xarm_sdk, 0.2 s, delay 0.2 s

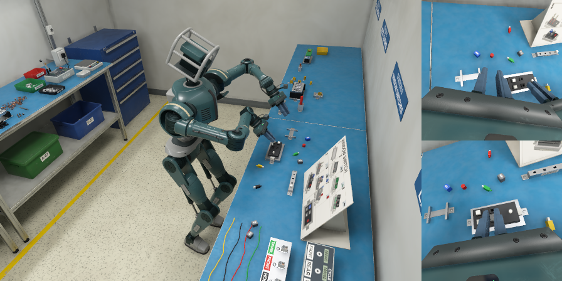R 442 119 92, 72 8 -69, 12 -99 1, 11. L 466 279 178, 66 -16 -73, -23 -97 1, 20. Base. Camera 822 -1228 1101, -41 70 -59, 89 46 -6
right.set_servo_cartesian([441.8, 118.8, 92.2, 179.2, -46.1, 7.4])
right.set_gripper_position(85)
left.set_servo_cartesian([466.1, 279.0, 177.6, 178.8, -42.9, -12.3])
left.set_gripper_position(154)
base.move(0.0, 0.0, 0.0)

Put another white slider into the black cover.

right.set_servo_cartesian([441.5, 120.2, 89.7, 179.3, -46.0, 7.5])
right.set_gripper_position(61)
left.set_servo_cartesian([466.1, 279.0, 177.7, 178.8, -42.9, -12.3])
